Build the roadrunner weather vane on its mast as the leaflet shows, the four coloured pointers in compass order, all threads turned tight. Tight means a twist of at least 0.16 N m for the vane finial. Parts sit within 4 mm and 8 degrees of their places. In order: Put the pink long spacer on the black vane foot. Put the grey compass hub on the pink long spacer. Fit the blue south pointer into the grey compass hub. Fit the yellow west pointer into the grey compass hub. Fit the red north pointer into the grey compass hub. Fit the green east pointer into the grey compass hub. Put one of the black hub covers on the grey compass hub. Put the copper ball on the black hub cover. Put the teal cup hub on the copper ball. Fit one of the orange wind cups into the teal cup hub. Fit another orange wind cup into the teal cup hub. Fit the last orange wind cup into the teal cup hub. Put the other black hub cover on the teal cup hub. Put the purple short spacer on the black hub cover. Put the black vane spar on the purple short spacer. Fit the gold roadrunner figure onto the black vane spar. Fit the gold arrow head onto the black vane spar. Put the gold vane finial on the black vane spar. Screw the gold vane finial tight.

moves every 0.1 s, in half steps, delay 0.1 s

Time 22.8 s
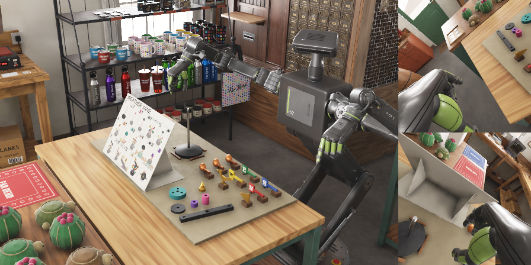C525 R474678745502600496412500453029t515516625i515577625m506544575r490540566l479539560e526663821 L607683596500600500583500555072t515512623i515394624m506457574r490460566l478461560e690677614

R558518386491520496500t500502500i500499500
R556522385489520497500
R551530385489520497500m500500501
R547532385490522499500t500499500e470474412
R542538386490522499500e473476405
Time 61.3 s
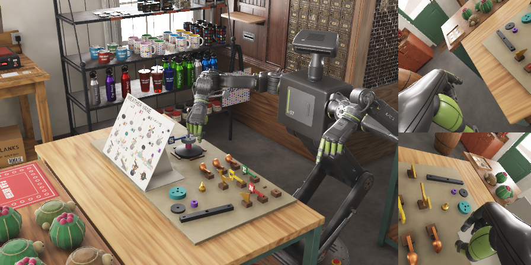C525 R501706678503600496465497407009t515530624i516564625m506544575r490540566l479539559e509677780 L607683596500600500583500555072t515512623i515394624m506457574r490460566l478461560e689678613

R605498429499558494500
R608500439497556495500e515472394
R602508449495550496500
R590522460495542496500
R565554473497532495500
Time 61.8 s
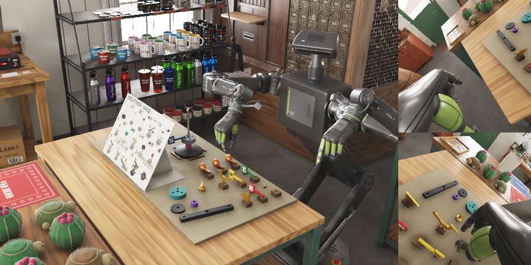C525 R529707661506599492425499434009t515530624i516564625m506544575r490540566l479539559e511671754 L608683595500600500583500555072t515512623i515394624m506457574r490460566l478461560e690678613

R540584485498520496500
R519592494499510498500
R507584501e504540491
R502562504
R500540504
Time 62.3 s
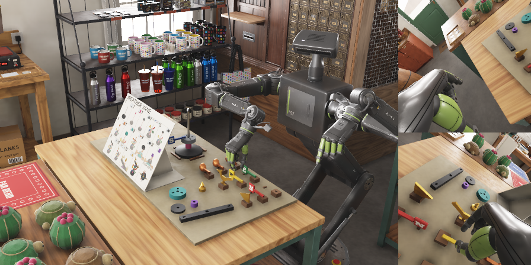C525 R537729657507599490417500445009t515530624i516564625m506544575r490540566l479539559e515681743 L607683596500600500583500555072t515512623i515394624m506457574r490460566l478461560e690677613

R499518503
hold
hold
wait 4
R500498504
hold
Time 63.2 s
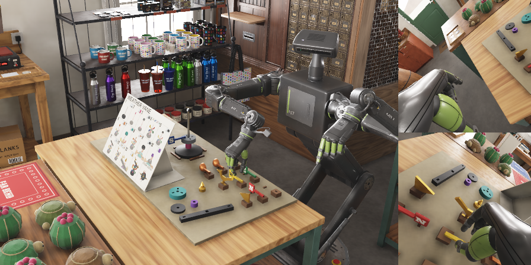C525 R537732657507599490417500445009t515530624i516564625m506544575r490540566l479539559e515683743 L607683596500600500583500555072t515512623i515394624m506457574r490460566l478461560e689678613

R499498503
hold
R501500502
R502514504
R502528504500498500500t500504500i500496500
R501532502
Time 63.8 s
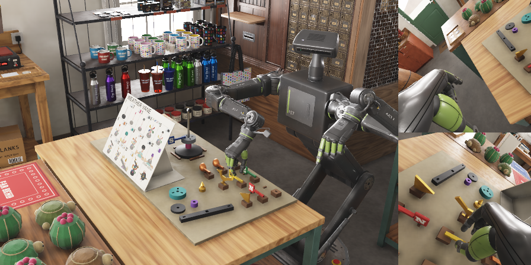C525 R537734657507599490417500445009t515530624i516564625m506544575r490540566l479539559e515684743 L607683596500600500583500555072t515512623i515394624m506457574r490460566l478461560e689678613

R501530502t500504500i500495500
R501516502t500504500i500495500
Ri500495500
R499498503t500503500i501495500
Rt500504500i500499500
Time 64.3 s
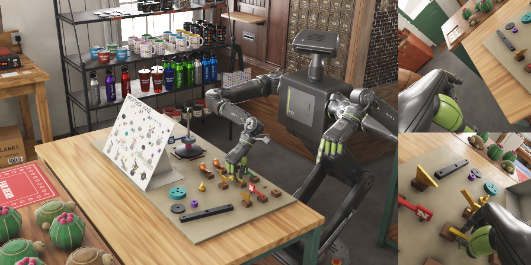C525 R537740657507599490417500444000t515536624i516557626m506544574r490540566l479539559e515688743 L607683596500600500583500555072t515512623i515394624m506457574r490460566l478461560e689678613

Rt500503499i501496498m500500499
R502496504t501507497i502491496m500500497r500500497l500500498
R501484502t501510496i502487495
R501468502i502489496m500500497r500500497l501500497
R501464502t501510497m500500497r500500497
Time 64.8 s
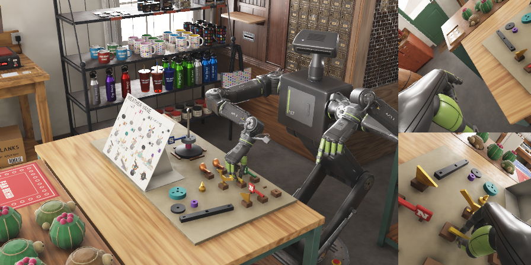C525 R537739657507599490417500444000t515537624i517555625m506544572r490540564l479539558e515687743 L607683596500600500583500555072t515512623i515394624m506457574r490460566l478461560e689678613

R500470504m500500497l501500498
R502480504m500500497r500500497l500500498
R501492502
Rm500500497r500500497l500500498e501494497
hold
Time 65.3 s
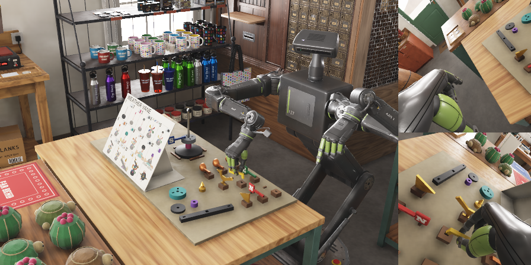C525 R537733657507599490417500444000t515537624i517555625m506544568r491540560l479539555e515685743 L607683596500600500583500555072t515512623i515394624m506457574r490460566l478461560e689678613

Rm500500497r499501498l500501498
hold
Rm500501497r499501498
R502492512r500501499l500501499
R504486528
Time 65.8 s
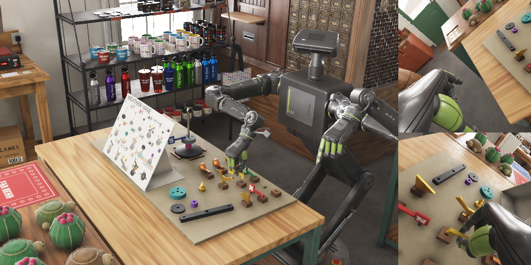C525 R537733657507599490417500444000t515537624i517555625m506545563r490541557l479541552e515684743 L607683596500600500583500555072t515512623i515394624m506457574r490460566l478461560e689678613

R499478553501502502500
R493470583502506504500t502510497r500501499l500501499
R479468603502508504500e476478581
R463472611503508501500e478474601
R450476612504508503500
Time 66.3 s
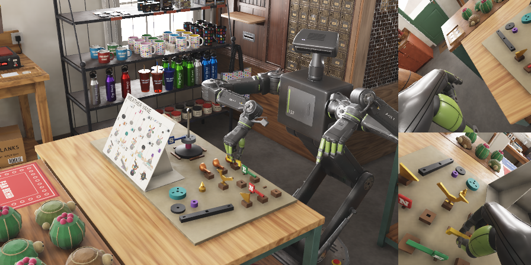C525 R534727676504599491415499447000t515537624i517555625m506545563r490542556l478542551e510681756 L607683596500600500583500555072t515512623i515394624m506457574r490460566l478461560e689678613

R442480611504508503500
R435484606504508503500
R431488604505508502500e515492624
R430490602504508503500e529490619
R428488601504510503500e537494617
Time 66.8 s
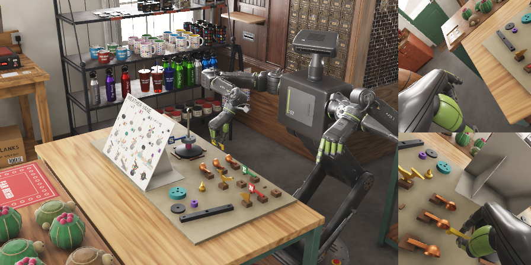C525 R517722705501600494411498454000t515537624i517555625m506545563r490542556l478542551e510678789 L607683596500600500583500555072t515512623i515394624m506457574r490460566l478461560e689678613

R429490603504510503500e546496614
R428490601505508504500t503511497i501490497r500501500
R427490599505508504500
R424490594504508503500
R425490580504508503500
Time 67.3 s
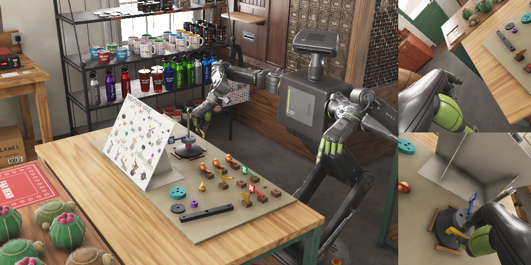C525 R496720732498600497408497461000t516538624i517556626m506545562r490543556l478542551e523677818 L607683596500600500583500555072t515512623i515394624m506457574r490460566l478461560e689678613

R428492560504508503500
R437492527
R453494489
R470496466
R485498465
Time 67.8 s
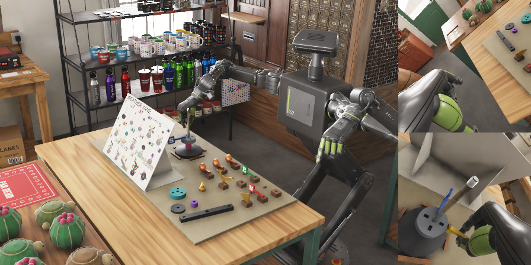C525 R480718740497600499406496465000t517538624i517556626m506545562r490543556l478542551e527677824 L607683596500600500583500555072t515512623i515394624m506457574r490460566l478461560e689678613

R495498475
hold
hold
hold
hold
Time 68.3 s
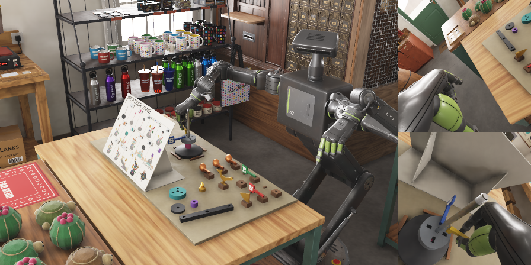C525 R479718735496600499406496465000t517538624i517556626m506545562r490543556l478542551e524677819 L607683596500600500583500555072t515512623i515394624m506457574r490460566l478461560e689678613

R500498500500498500500
R502500499
hold
hold
hold
R501500502500498500500t501509496i501489495
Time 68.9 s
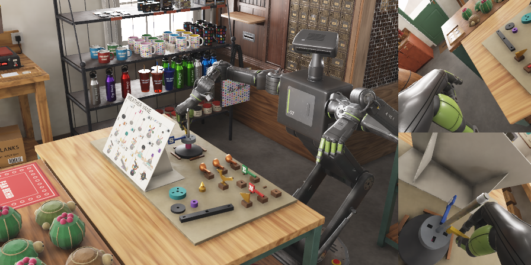C525 R479719735496600499407496464000t517538624i517556626m506545562r490543556l478542551e524677819 L607683596500600500583500555072t515512623i515394624m506457574r490460566l478461560e689678613

R501506502501492502500
R501510502502488504500
R501508502502490504500
R501506502
R501506502
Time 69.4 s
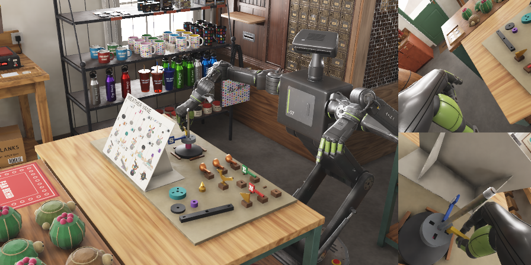C525 R479720735494600500409495458000t516537624i516555625m506545562r490543556l478542551e524678820 L607683596500600500583500555072t515512623i515394624m506457574r490460566l478461560e689678613

R501506502
R500506500
hold
hold
R501498502
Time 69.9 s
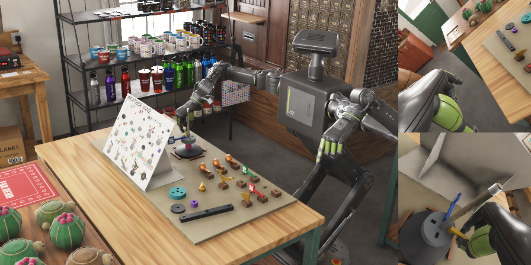C525 R479722735495600500409495458000t516537624i516555625m506545562r490543556l478542551e524678821 L607683596500600500583500555072t515512623i515394624m506457574r490460566l478461560e689678613

hold
hold
R500500500
R500506500502500499500e497496499
R500508500e497496499
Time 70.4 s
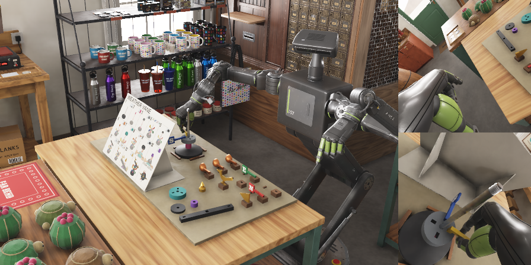C525 R479723735495600500409495458000t516537624i516555625m506545562r490543556l478542551e525678821 L607683596500600500583500555072t515512623i515394624m506457574r490460566l478461560e689678613

R500506500e498498501
R498504501500492500500t500511497i501491497e502500504
R495500498500480500500
R490498494500464500500
R485498490500450500500
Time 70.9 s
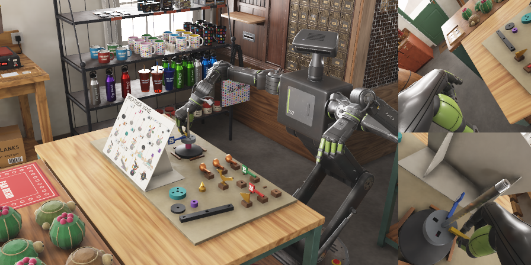C525 R478724735495600500414496449000t515537624i516556625m506545562r490543556l478542551e525678821 L607683596500600500583500555072t515512623i515394624m506457574r490460566l478461560e689678613

R483500486499442498500
R482500485497440499500
R486498483498440501500
R489498481500440500500
R490498478500438500500
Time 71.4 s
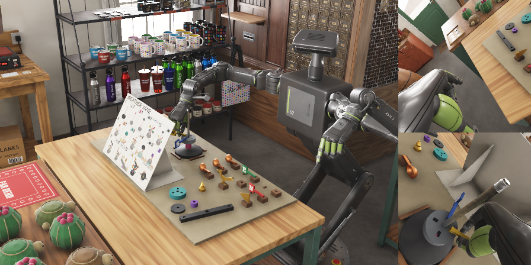C525 R474724730496600497452496412000t515538624i516556625m506545562r490543556l478542551e524678820 L607683596500600500583500555072t515512623i515394624m506457574r490460566l478461560e689678613

R493498479500438500500
R497498479500438500500e475504459
R499498478498438501500e473504451
R501498477498440501500e472504445
R505498477500440500500
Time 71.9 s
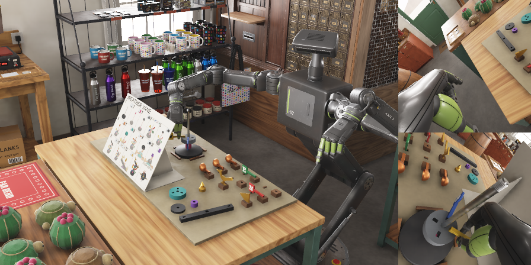C525 R472724724498600495507495400000t515538624i516556625m506545562r490543556l478542551e517680809 L607683596500600500583500555072t515512623i515394624m506457574r490460566l478461560e689678613

R506496478500440500500
R508498482500444500500
R508498486500456500500
R506498490500470500500
R503498496500486500500
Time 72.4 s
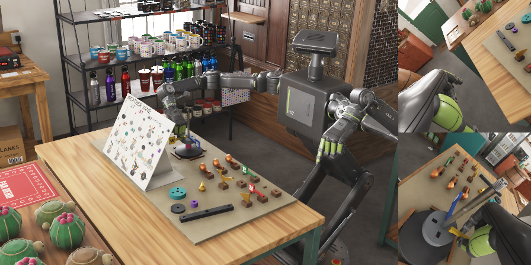C525 R474724719500600495552495415000t515538624i516556625m506545562r490543556l478542551e511682793 L607683596500600500583500555072t515512623i515394624m506457574r490460566l478461560e689678613

R501502502500500500500t502510497
R499502503500506500500t501505499i501495499
Rt500499500i500501500
Rt500498500i500502500
Rt500497500i500503500
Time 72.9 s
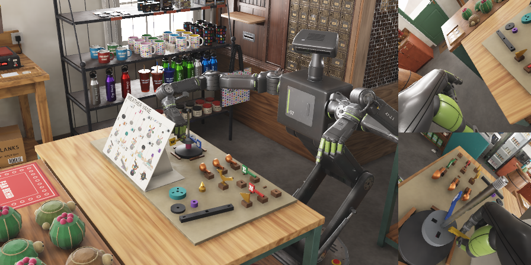C525 R474725718501600495553495416000t516536624i516557626m506545562r490543556l478542551e511682791 L607683596500600500583500555072t515512623i515394624m506457574r490460566l478461560e689678613

hold
Ri500502500m500500501
Rt499499500i499502500m500500502r500499502l500499501
Rt499499500i499502500m500499507r500498506l501498505
Rm500499504r500499504l501497505
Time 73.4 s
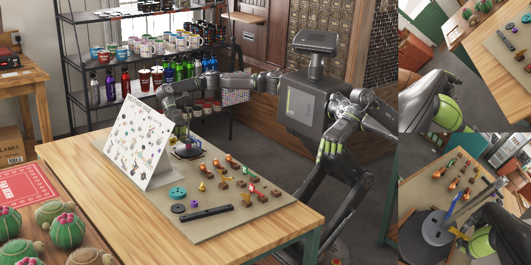C525 R474725718501600495553495415004t515534624i516560626m506545564r490542557l478541551e511682791 L607683596500600500583500555072t515512623i515394624m506457574r490460566l478461560e689678613

Rt500499500m500499507r500497504l501498505
Rt500499500m500500505r500498504l500500503
Rm500500505l500500503
Rt500498500i500501500
R502486504t500497500i499503500m500500502r500501501
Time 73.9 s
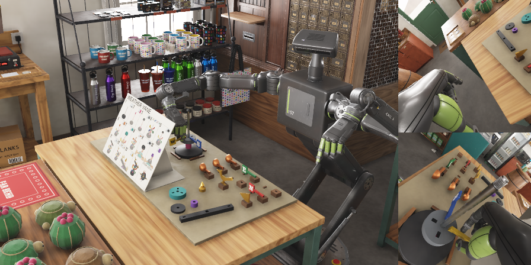C525 R474725718501600495553495415005t515533624i515561626m506544573r490539564l479539558e511682791 L607683596500600500583500555072t515512623i515394624m506457574r490460566l478461560e689678613

R502468504r500501501l500500501
R501454502i500502500r500501501
R504448498500502500500
R514454476500512500500e497478499
R531468444502524499500e501480497
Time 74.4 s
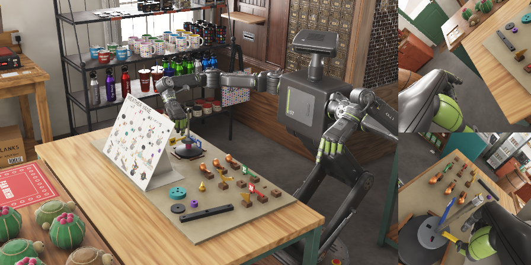C525 R475715718500600495552495415009t515530624i515564626m506544575r490540566l478539559e511679791 L607683596500600500583500555072t515512623i515394624m506457574r490460566l478461560e689678613

R544482414504534498500e497488486
R556494394504542498500e495488473
R563496381501548497500e493482463
R564498383501550497500
R568496387501550497500
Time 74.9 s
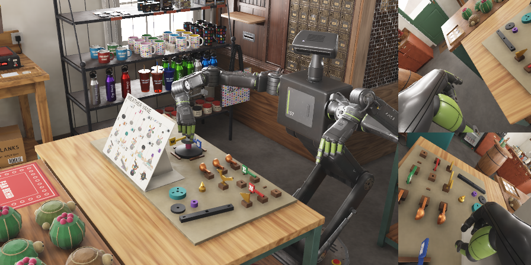C525 R488712691502600497518497402009t515530624i515564626m506544575r490540566l478539560e510674786 L607683596500600500583500555072t515512623i515394624m506457574r490460566l478461560e690678614

R575498391501550497500
R581498394500550496500
R586498398498550496500e507456414
R594496405498552496500e515452407
R600496411498552496500e525458395
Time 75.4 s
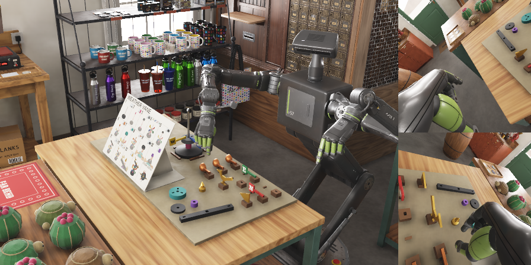C525 R510712662504600497473498404009t515530624i515564626m506544575r490540566l478539560e510666767 L607683596500600500583500555072t515512623i515394624m506457574r490460566l478461560e690678613

R603498418498552496500e535468389
R606496423495550496500e547470385
R609496429495550496500
R610496430495550496500
R599514439496544497500e568514392
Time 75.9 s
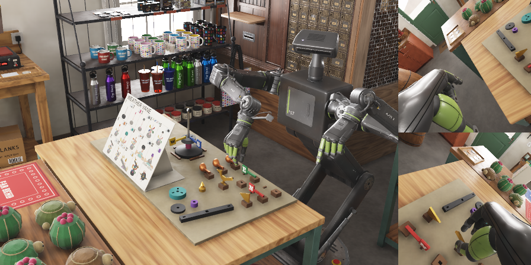C525 R539712640506600493432499426009t515530624i515564626m506544575r490540566l478539560e520657737 L607683596500600500583500555072t515512623i515394624m506457574r490460566l478461560e689678613

R581540453498534496500e556556407
R556564469498524496500e535592435
R529580486499512498500e517610464
R511574499e507588483 Le502502499
R504554503498502501500e506558494
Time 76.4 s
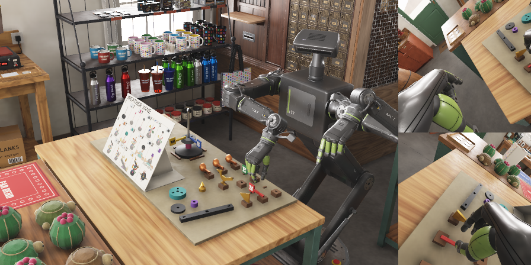C525 R555727630507599491417501444009t515530624i515564626m506544575r490540566l478539560e532673716 L607683595500600500583500555072t515512623i515394624m506457574r490460566l478461560e689677613

R502528504e504534498 Le498502501
hold
R500502504
hold
R499498503
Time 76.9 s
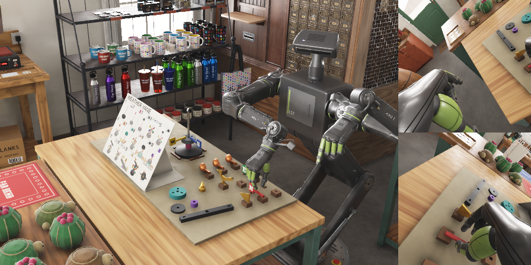C525 R555733630506599490417500445009t515530624i515564626m506544575r490540566l478539560e533681716 L607683596500600500583500555072t515512623i515394624m506457574r490460566l478461560e690677613

hold
hold
R499496503
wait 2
R500500504
R502514504500498500500
R502530504t500504500i500495500e505530497
R501534502
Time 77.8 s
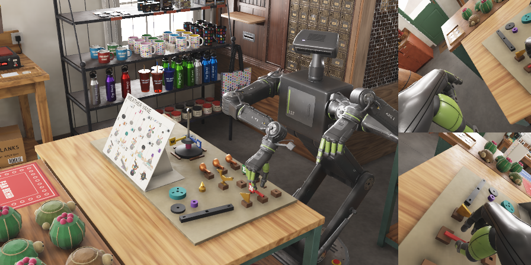C525 R555734630507599490417500444009t515530624i515564626m506544575r490540566l478539560e532682716 L607683596500600500583500555072t515512623i515394624m506457574r490460566l478461560e690677613

R501528502t500504500i500494500
R502514504t500504500i501494500
Ri501494500
Rt500504500i501493499
R499498503t500501500i500497499
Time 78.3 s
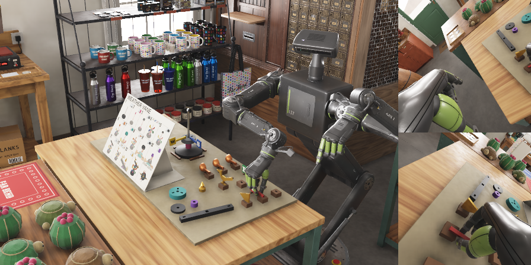C525 R555740630507599490417500444000t515535624i516557626m506544574r490540566l478539560e533687716 L607683596500600500583500555072t515512623i515394624m506457574r490460566l478461560e690677613

Rt501505498i501493497m500500499l501500499
R501496502t501510497i502489496m500500497r500500497l501500497
R501484502t501512496i502488496
R501468502i502488496m500500497r500500497l501500497
R502464504m500500497r500500497l501500498
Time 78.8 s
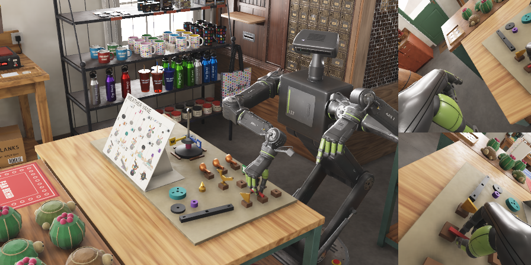C525 R555739630507599490417500444000t515536624i516555626m506544572r490540563l479539557e533687716 L607683596500600500583500555072t515512623i515394624m506457574r490460566l478461560e690677613

R502468504m500500497l500500498
R499480503i502488495m500500497r500500497l500500498
hold
Rm500500497r499501497l500501498
hold
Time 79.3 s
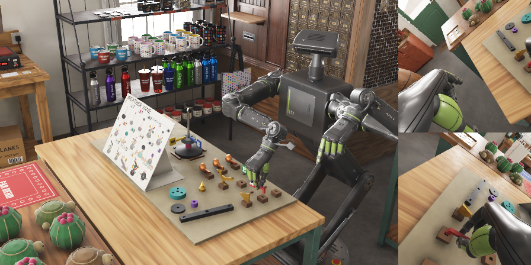C525 R555733630507599490417500444000t515536624i516554625m506544568r491540559l479539554e532684716 L607683596500600500583500555072t515512623i515394624m506457574r490460566l478461560e690677613

R499494503i502488496m500500497l500501498
R493478504
R483456507m500501497r500501499l500501499
R469426510e484458513
R456402515e481440520
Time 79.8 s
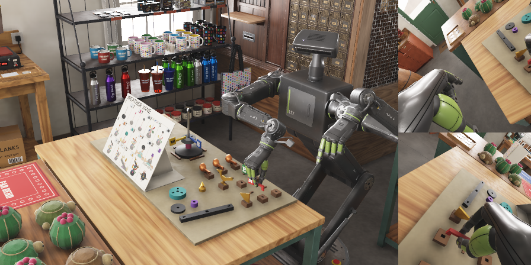C525 R553729631507599490417500444000t514536624i516554626m506544564r490541557l478541552e531682717 L607683595500600500583500555072t515512623i515394624m506457574r490460566l478461560e690677613

R444392526t502512496r500501499e475418534
R434394538502502499500e472424545
R429404553503502501500e470444553
R425414566e463460566
R419434581501502502500e459472579
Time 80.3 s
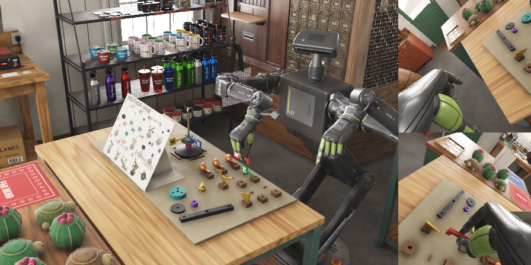C525 R538702638506599491417500444000t515536624i516554626m506545563r490542556l478541551e524664728 L607683596500600500583500555072t515512623i515394624m506457574r490460566l478461560e690677613

R418452591501502502500
R420470599503502501500
R421482605503502501500
R422494607504502503500
R423498606
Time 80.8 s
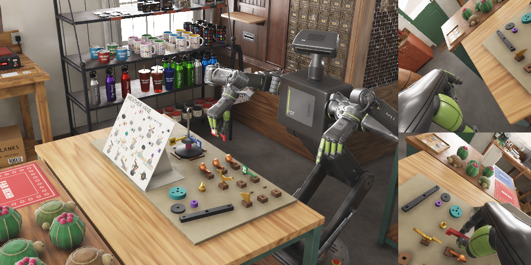C525 R515691663504600492416499446000t515536624i516554626m506545563r490542556l478541551e513661753 L607683596500600500583500555072t515512623i515394624m506457574r490460566l478461560e690678613

R423500606501502502500
R424500608501504502500
R424498608503502501500
R423498609503502501500
R422498607504502503500
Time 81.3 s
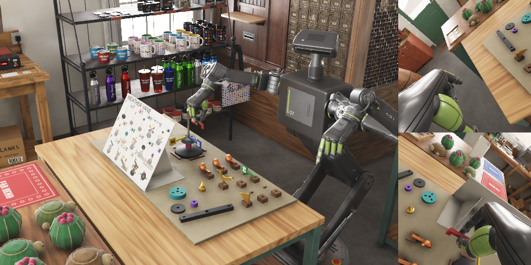C525 R494691691502600493415498448000t515536624i516554626m506545563r490542556l478541551e510667782 L607683596500600500583500555072t515512623i515394624m506457574r490460566l478461560e689678613

R424500608e520512587
R425502609501502502500e525508582
R427506608501504502500
R440522603
R458544594501502502500
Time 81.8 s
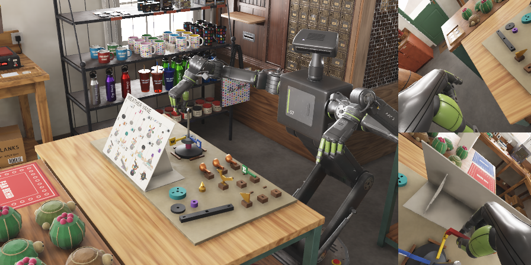C525 R473692720500600495414498449000t515536624i516554626m506545563r490542556l478541551e515671804 L607683596500600500583500555072t515512623i515394624m506457574r490460566l478461560e689678613

R488566573
R518582545501500502500
R539584517
R547574499t503512496r500501500
R539552492
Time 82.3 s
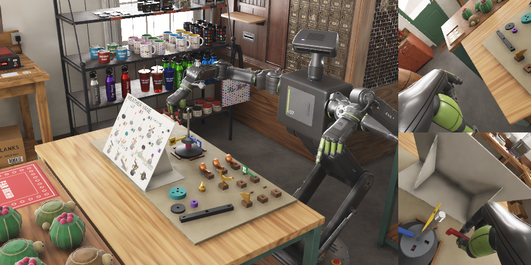C525 R471710736499600495413497450000t515537624i516554626m506545563r490542556l478541551e524678820 L607683596500600500583500555072t515512623i515394624m506457574r490460566l478461560e689678613

R526532493
R511514496
hold
hold
hold
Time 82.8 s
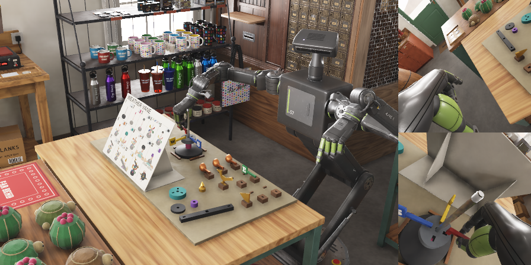C525 R477718735499600495413497450000t515536624i516554626m506545563r490543556l478541551e525679822 L607683596500600500583500555072t515512623i515394624m506457574r490460566l478461560e689678613

R502500499500498500500
R502504499499494503500
R499508498497490504500
R500508500497490504500
R500506500
R500506500
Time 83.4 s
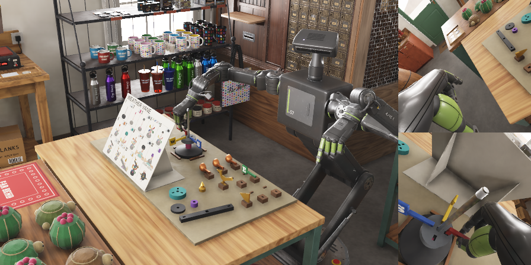C525 R477720734498600494417495445000t515536624i516554626m506545563r490543556l478541551e526680823 L607683596500600500583500555072t515512623i515394624m506457574r490460566l478461560e689678613

R500508500
R501506502
R501502502
hold
hold
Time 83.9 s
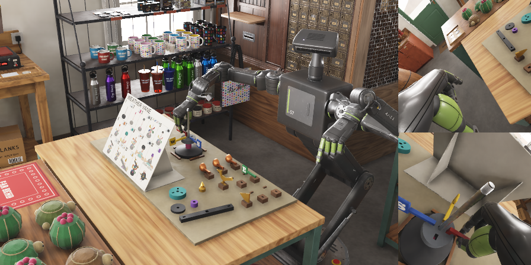C525 R477722734497600494417494445000t515536624i516554626m506545563r490543556l478541551e526680823 L607683596500600500583500555072t515512623i515394624m506457574r490460566l478461560e689678613

R501500502
R500504500
R500508500
R502508499498500501500
R500504500498498501500
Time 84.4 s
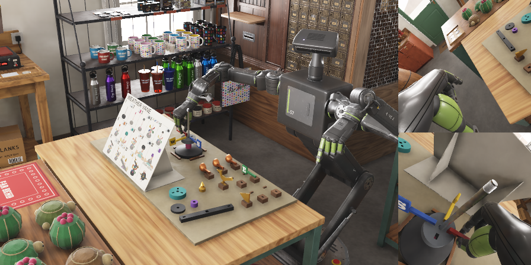C525 R477723734497600494417495445000t515536624i516554626m506545563r490543556l478541551e526680823 L607683596500600500583500555072t515512623i515394624m506457574r490460566l478461560e689678613

R497502499500488500500
R493500495500474500500
R489498488500458500500
R486498483500444500500e489496488
R485500481499438498500
